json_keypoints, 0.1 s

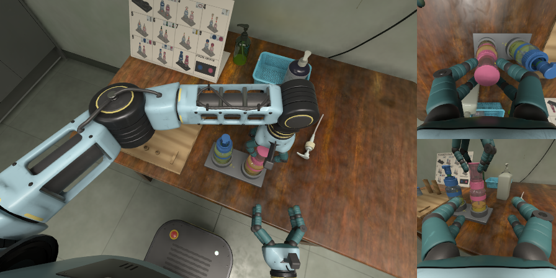R 325 -193 131, 94 33 -7, 33 -94 0, 82, tips 19 -49 131, 19 49 131, -19 49 131, -19 -49 131. L 456 -113 188, 0 0 -100, 1 100 0, 29, tips 19 23 130, 19 -22 130, -19 -21 130, -19 23 130. Base. Camera 211 -41 711, 39 14 -91, 36 -93 1
{"right": {"points": [212.0, -232.5, 139.0, 307.9, -144.5, 130.9, 341.9, -240.9, 130.7], "thumb": [18.6, -49.0, 130.9], "index": [18.6, 49.5, 130.6], "middle": [-18.6, 49.0, 131.2], "ring": [-18.6, -49.4, 130.7]}, "left": {"points": [456.2, -113.4, 308.0, 456.5, -89.1, 188.0, 455.9, -137.7, 188.1], "thumb": [19.0, 23.2, 129.7], "index": [18.6, -21.6, 130.0], "middle": [-18.6, -20.9, 130.1], "ring": [-18.6, 22.8, 129.9]}, "base": [0.0, 0.0, 0.000]}

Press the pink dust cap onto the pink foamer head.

{"right": {"points": [211.9, -232.6, 139.1, 307.8, -144.5, 130.9, 341.8, -241.1, 130.8], "thumb": [18.6, -49.7, 131.0], "index": [18.6, 50.1, 131.4], "middle": [-18.6, 49.7, 131.1], "ring": [-18.6, -49.5, 130.6]}, "left": {"points": [455.7, -113.5, 308.7, 456.0, -88.1, 188.7, 455.4, -139.0, 188.7], "thumb": [19.0, 23.8, 129.7], "index": [18.6, -23.3, 130.0], "middle": [-18.6, -22.9, 130.1], "ring": [-18.6, 23.7, 129.9]}, "base": [0.0, 0.1, 0.000]}
